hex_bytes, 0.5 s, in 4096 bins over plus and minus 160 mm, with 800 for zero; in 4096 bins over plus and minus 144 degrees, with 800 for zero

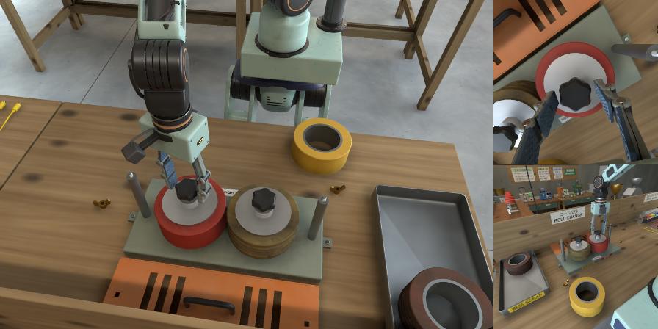R -115 568 408, 0 100 -1, -89 0 45, 62. Base. Camera 729, 1 77 63, 100 -1 0

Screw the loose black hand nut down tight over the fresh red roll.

8008008007FF7FE7FEBD7800800800
